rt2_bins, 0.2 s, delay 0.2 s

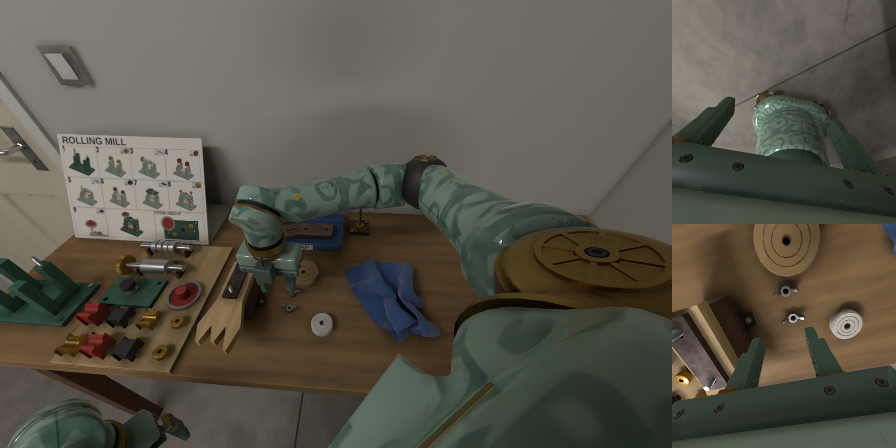R 435 -201 910, 0 0 -100, -79 -61 0, 48. L 391 128 779, 0 0 -100, 0 -100 0, 110. Base. Head -46 42. Camera 127 -60 1374, 52 -53 -67, -72 -70 0

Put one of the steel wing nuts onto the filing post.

0 127 127 118 128 128 127 143 128 128 128 128 128 128 0 128 128 128 128 128
